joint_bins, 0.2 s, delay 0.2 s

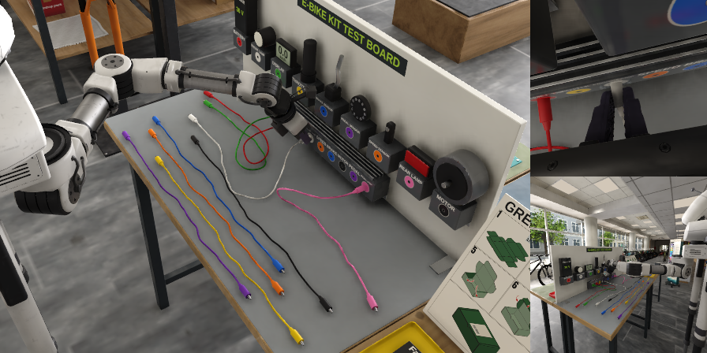R joints -52 95 93 94 -72 -63 -48, 897 47 61, 53 -1 -85, 0 -100 1, 12. Torso joints 603. Base. Camera 141 -952 1036, 40 63 -67, 84 -54 0

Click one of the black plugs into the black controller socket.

128 128 128 128 128 128 128 58 128 128 128 128
